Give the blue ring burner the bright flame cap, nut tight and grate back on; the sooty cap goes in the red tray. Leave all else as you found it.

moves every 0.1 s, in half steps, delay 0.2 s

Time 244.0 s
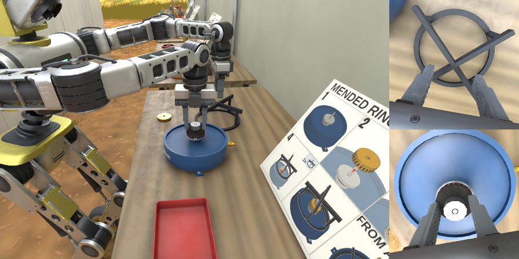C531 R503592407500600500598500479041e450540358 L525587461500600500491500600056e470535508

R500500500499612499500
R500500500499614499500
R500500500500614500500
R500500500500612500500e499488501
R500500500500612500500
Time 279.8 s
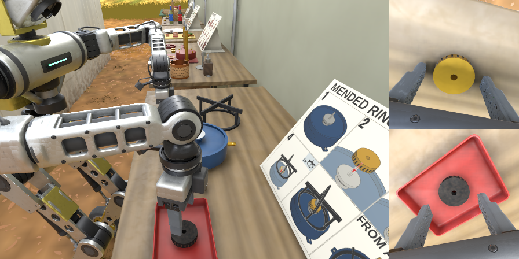C531 R497599331500600500528500596066e426545316 L472614464500600500491500600078e456544532

hold
L500498500500500500460
L500500500500500500460
L500500500500500500460
L500500500500500500490
L501486499500500500490
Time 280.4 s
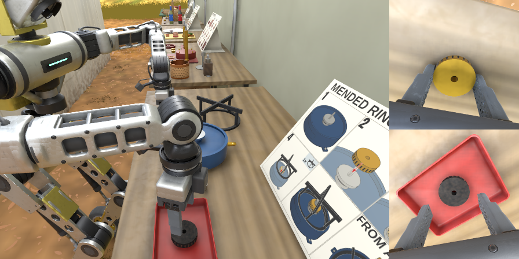C531 R497599331500600500528500596066e426545316 L472614464500600500491500600055e456544532

L503464494500500500490
L511444477
L526434452
L538434431
L545442418
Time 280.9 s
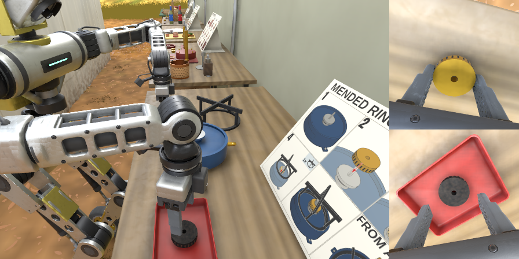C531 R497599331500600500528500596066e426545316 L474606460500600500491500600055e459540528

L548452410
L550456408
L550458408e533474408
L550458408
L550458408
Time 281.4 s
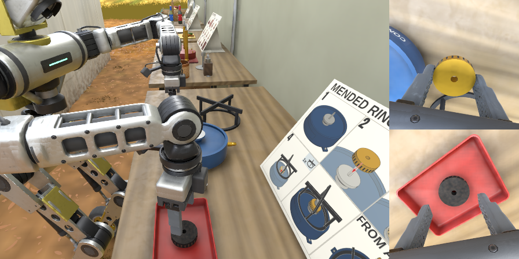C531 R497599331500600500528500596066e426545316 L486591437499600500491500600055e471533505

L550460408
L548470412
L545486421
L534506441
L518528468
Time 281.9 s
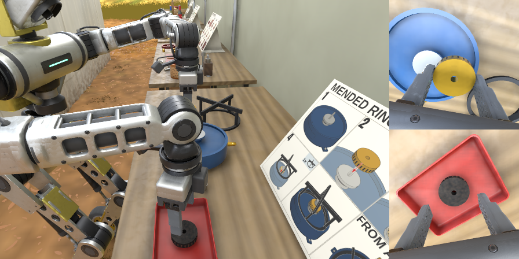C531 R497599331500600500528500596066e426545316 L499582413499600500491500600055e474530478

L509530489
L504516499
hold
hold
hold
